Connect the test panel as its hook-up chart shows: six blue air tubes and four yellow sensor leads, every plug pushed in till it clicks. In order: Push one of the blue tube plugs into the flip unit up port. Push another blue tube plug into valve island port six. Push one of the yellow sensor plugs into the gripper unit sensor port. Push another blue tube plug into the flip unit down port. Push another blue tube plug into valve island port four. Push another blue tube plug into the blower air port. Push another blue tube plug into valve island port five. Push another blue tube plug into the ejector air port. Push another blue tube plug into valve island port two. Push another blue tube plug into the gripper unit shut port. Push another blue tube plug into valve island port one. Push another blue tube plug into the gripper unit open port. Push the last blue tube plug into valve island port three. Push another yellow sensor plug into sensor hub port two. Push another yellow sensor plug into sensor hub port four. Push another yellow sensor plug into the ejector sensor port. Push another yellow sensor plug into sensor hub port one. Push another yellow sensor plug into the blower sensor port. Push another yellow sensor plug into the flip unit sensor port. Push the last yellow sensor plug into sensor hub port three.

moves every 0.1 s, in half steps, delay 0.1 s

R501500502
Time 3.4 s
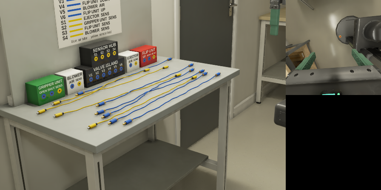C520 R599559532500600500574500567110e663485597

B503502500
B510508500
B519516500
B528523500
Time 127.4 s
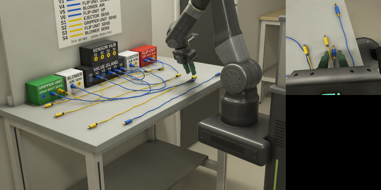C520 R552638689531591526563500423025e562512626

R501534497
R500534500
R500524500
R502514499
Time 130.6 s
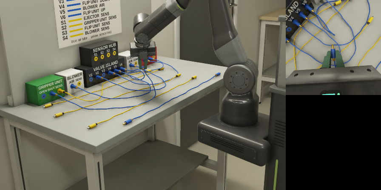C520 R493624675497591541600500509013e553512614

R427498484498464501500
R426500482498464501500
R427502484501464502500
R426504487501464502500
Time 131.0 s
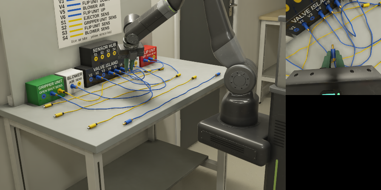C520 R477624672486591538593500536013e547514614

R427508489500464500500
R429514492498462501500
R434528501498462501500
R440542511500466500500
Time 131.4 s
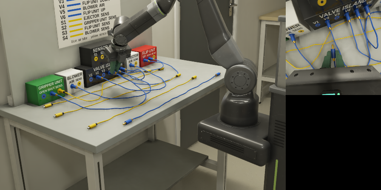C520 R460627669476591533580500560013e539518615

R443552525501472502500
R447552537501478502500
R457534538500488500500
R468514529
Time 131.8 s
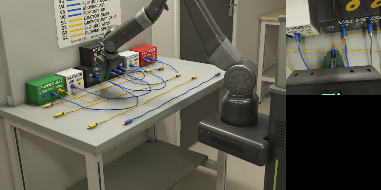C520 R447637674469591527565500576013e527526621

R484500516
hold
hold
hold
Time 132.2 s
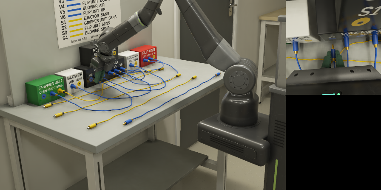C520 R443639678469591526564500577013e523530624

hold
hold
R504498500
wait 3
R498496504501500502500
R492494507
R490494510
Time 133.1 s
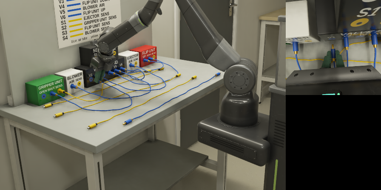C520 R442639679469591527564500577013e523530624

R490496510
R488496511501498502500
R486496512
R486498512
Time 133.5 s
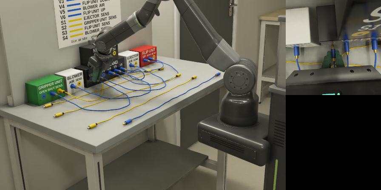C520 R439638681468591527563500577013e521531625

R485498513
R481498515
R481498515
R483498514
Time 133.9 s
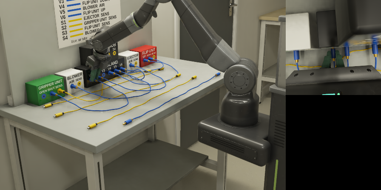C520 R437638683469591526564500577013e519533626

R491496508502500503500
R498496501
R505496497
R507496496
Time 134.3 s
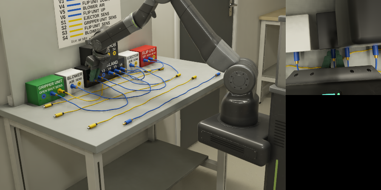C520 R437639683469591526564500577013e519534627

R507496496
hold
hold
R507496496500500500513
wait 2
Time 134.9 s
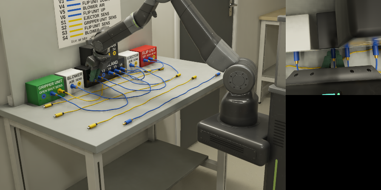C520 R437639683468591527564500577013e520533626

hold
hold
hold
R508492493
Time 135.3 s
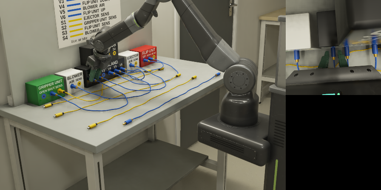C520 R437638683468591527564500577026e520532626

R520478482
R535464464500498500500
R548454447500492500500
R552452434500482500500
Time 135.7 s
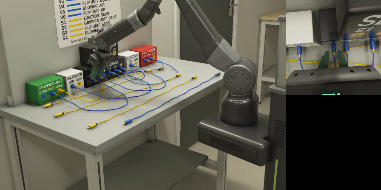C520 R441634679468591526563500578026e524528623

R550460426500472500500
R543472423499466498500
R537480424499462498500
R534486421499462498500
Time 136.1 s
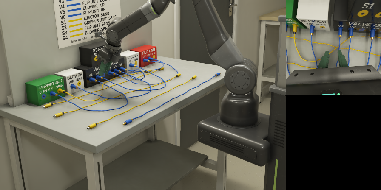C520 R451626664463591520548499588026e537518615

R531492420498462501500
R530496419498462501500
R527498418499462498500
R527498418499462498500
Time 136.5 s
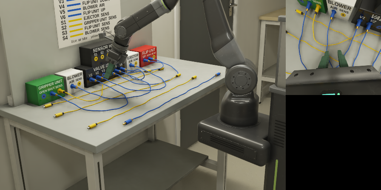C520 R457624647459591509521500598026e547514610

R527498418500460500500
R527498418500460500500
R527500418499462498500
R525498419497462499500
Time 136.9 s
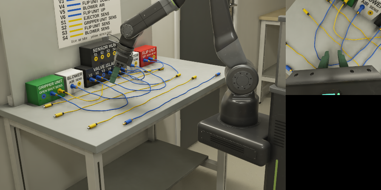C520 R463624629459591498492499600026e553511605

R528500420497462499500
R528498420500462500500
R527498418500462500500
R525500419500462500500
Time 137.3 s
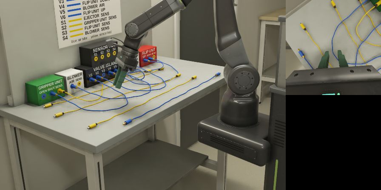C520 R469624612462591486464499593026e559509601

R525500419499462498500
R528504420499462498500
R526508421497462499500
R525520422498464501500
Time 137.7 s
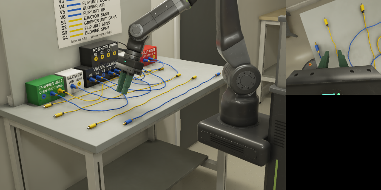C520 R474625594467592476440499580026e562508598

R526538423500468500500
R521548440500478500500
R513546465500488500500
R505532488
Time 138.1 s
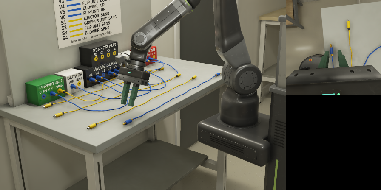C520 R479632578474592470423499564026e558510594

R502514499497500499500
hold
hold
hold
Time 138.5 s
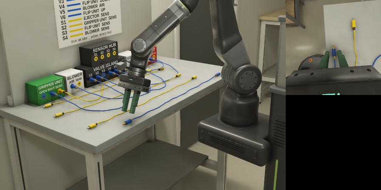C520 R480637577474591468422500563026e554511593

hold
hold
R501500502
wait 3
R501516502
R501534502
R500542500
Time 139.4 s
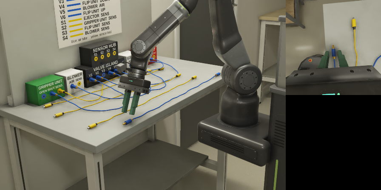C520 R479639577474591468422500563026e553511593

R501538502
R503526501
R503512501
R503504501
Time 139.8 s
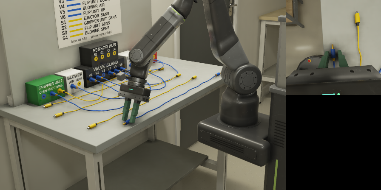C520 R479646577474591468422500563026e546514592

hold
hold
R500498500500500500475
hold
hold
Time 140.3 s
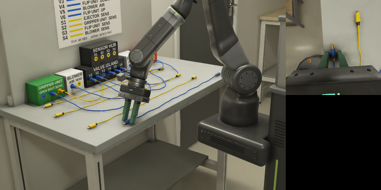C520 R479646577474591468422500563025e545514592

hold
R503496501
R502478503
R498456505
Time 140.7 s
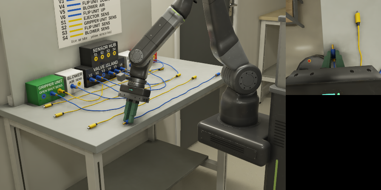C520 R479646577475591468422500563012e545514592

R485432511500508500500
R470420517500518500500
R458428524500526500500
R451448530500534500500
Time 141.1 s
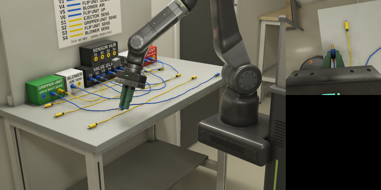C520 R475631579472591471428500569012e555510594

R444466534501538502500
R440478536501538502500
R438488537501538502500
R437494538500538500500
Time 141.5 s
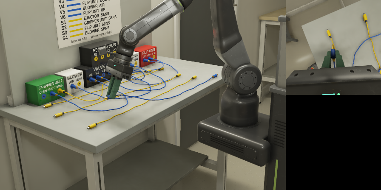C520 R462625586465591480450500586012e554510595

R437496538500538500500
R437498538501538502500
R438498537501538502500
R438498537499538503500
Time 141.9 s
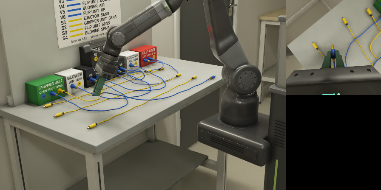C520 R448624594461592490476500597012e546514594

R438498540499538503500
R437498538500538500500
R438500537500538500500
R438500537501538502500
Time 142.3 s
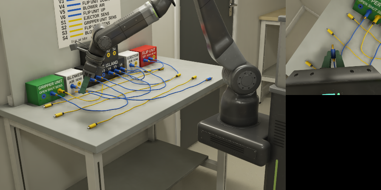C520 R434624602460592501504500600012e536518594

R439502539501536502500
R438504537501536502500
R439510539501538502500
R441516538500538500500
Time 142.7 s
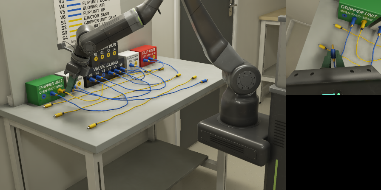C520 R420625610461591513531500595012e524525594

R447526537500538500500
R452536537501536502500
R453548538501532502500
R450552542501526502500
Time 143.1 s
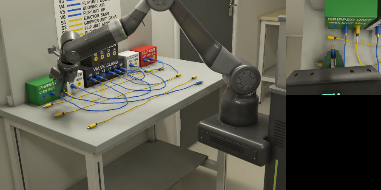C520 R408632618467591523556500583012e512536595

R457536538501516502500
R467514530
R484500516
R496498505
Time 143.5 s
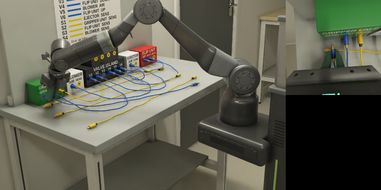C520 R400639626469591527564500577012e502547597

hold
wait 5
R503498498
hold
hold
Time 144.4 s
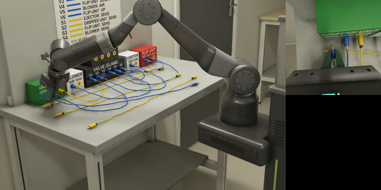C520 R399639626468591526564500577012e501548598

R503496501
R498496505499500498500
R489496513
R484498516497500499500
R484498516
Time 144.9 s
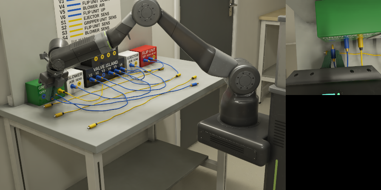C520 R397639627469592526564500577012e500549598

R484498516
R484496516
R482496517
R482496517
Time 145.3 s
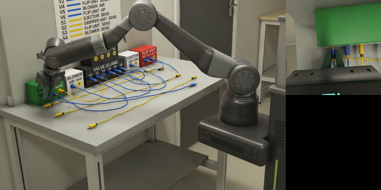C520 R394639630470592525564500577012e497553600

R482496517
hold
R492496507
R502496499
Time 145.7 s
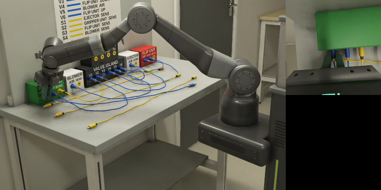C520 R393639631471593524564500577012e496556601

R505496497
R508496498
R506496499
hold
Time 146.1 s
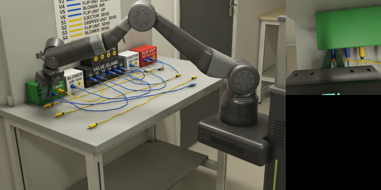C520 R393639631469592525564501577012e497554601

hold
R506496499502500499514
hold
hold
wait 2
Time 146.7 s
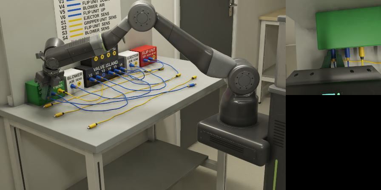C520 R393639631469592526564500577012e497554601

hold
R509490495
R520476486
R540460477500502500500
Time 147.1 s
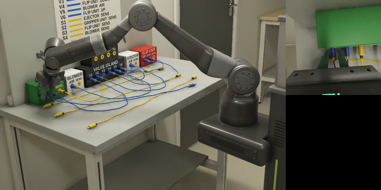C520 R394638631469592526564500577026e497553600

R561448470500504500500
R578442472500510500500
R591446483500520500500
R600460494499528498500
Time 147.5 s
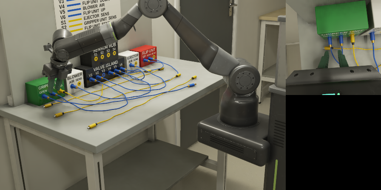C520 R406628625470592527567500575026e508540597

R604470505499534498500
R607482518500538500500
R605492528500538500500
R605498530500538500500
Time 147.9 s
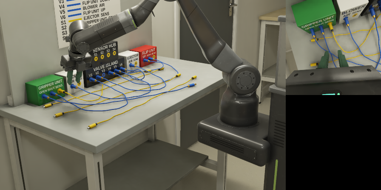C520 R427622626477592533582500557026e522527597

R604498533499540498500
R604498533499540498500
R604500533502538499500
R606500532502538499500
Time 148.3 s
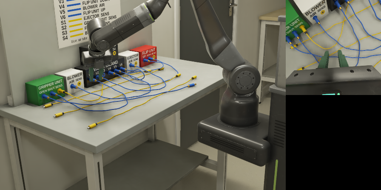C520 R449622633487592537595501531026e534519599

R604498533500538500500
R604498533500538500500
R603498531499538498500
R603498531501538497500
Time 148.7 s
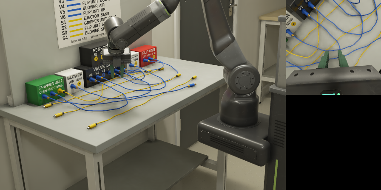C520 R471622640498592540600501504026e545514601

R603498531502538499500
R606500532500538500500
R604500533500538500500
R603500531500538500500
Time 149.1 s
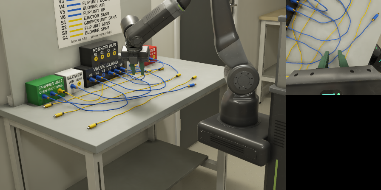C520 R493622647509592539597501476026e555510603

R603498531499538498500
R603498531501538497500
R603498531502538499500
R603500531502538499500
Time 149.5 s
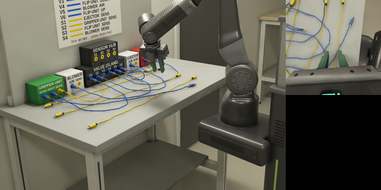C520 R515622654520592535586500450026e566508605

R601500532500538500500
R599506533499538498500
R599514536501536497500
R585530541502530499500
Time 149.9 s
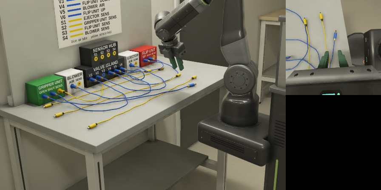C520 R537622661529592527569500427026e574506606

R562550545502522499500
R534560540502512499500
R507554528500504500500
R494536515
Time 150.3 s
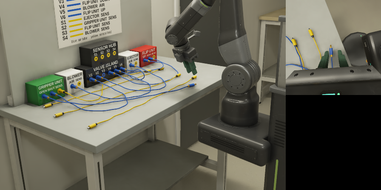C520 R551632670534591522555500416026e569508613

hold
R498502501502500499500
hold
R500500500500500500500
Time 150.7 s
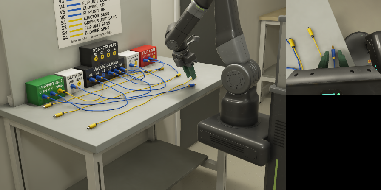C520 R550636672534591522554500416026e564509617

hold
R500502500
R500518500
R498534501
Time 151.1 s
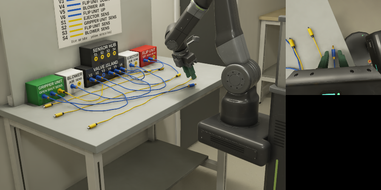C520 R550637672534591522554500416026e564509617

R498542501
R499538498
R502526499
R502514499
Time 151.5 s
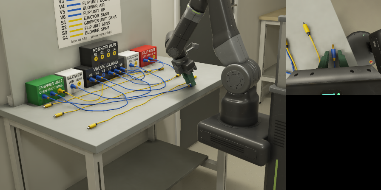C520 R549645672534591522554500416026e557512622

hold
hold
R500500500500500500474
hold
hold
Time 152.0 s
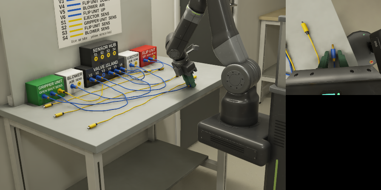C520 R549646672534591522554500416026e555513623

hold
hold
hold
R500496500
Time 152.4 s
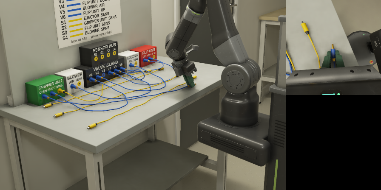C520 R549646672534591522554500416012e555513623

R499478498
R496456500500498500500
R483434503500492500500
R470422503500482500500
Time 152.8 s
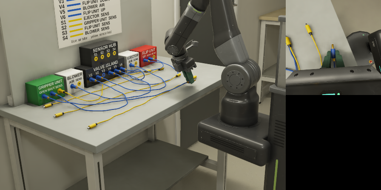C520 R548640672534591523556500417012e559511620

R457430506500472500500
R451450507500466500500
R445468508500464500500
R440478508500462500500
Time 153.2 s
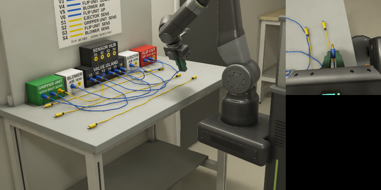C520 R539627673528591529572500431012e568508612

R439486509500462500500
R437492510500462500500
R435496511500462500500
R436498509500462500500
